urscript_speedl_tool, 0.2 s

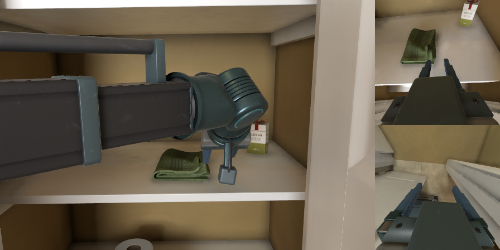R 362 281 -299, 0 100 0, 0 0 -100, 80. L 58 183 604, -3 59 81, 100 0 4, 33. Camera 1065, 0 18 98, 100 1 0

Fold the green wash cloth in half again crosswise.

speedl(in_tool([0.000, 0.000, 0.000, 0.00, 0.00, 0.00]), a=5) # right
rq_move(0) # right
speedl(in_tool([0.014, -0.016, 0.015, -0.01, 0.01, -0.02]), a=5) # left
rq_move(149) # left
